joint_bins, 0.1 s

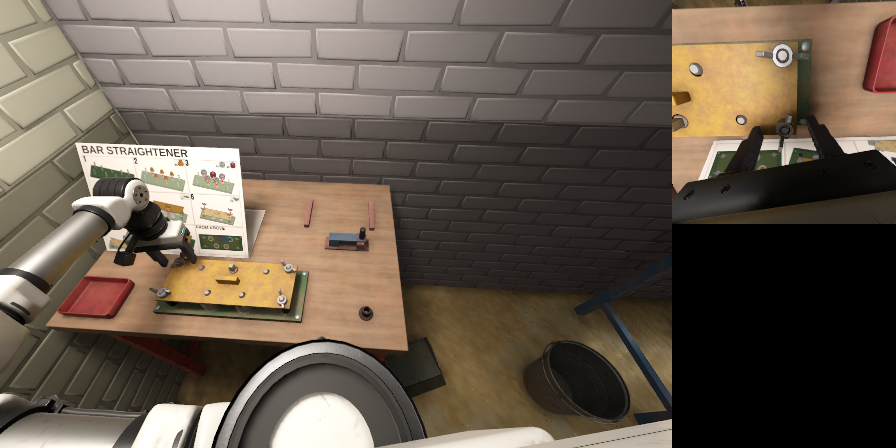R joints -88 96 98 96 85 82 172, 646 344 79, -1 0 -100, -1 100 0, 61. Torso joints 640. Base. Camera 247 -10 628, 64 -9 -76, -13 -99 0

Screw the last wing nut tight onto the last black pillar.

128 129 128 129 128 127 117 141 128 128 128 128
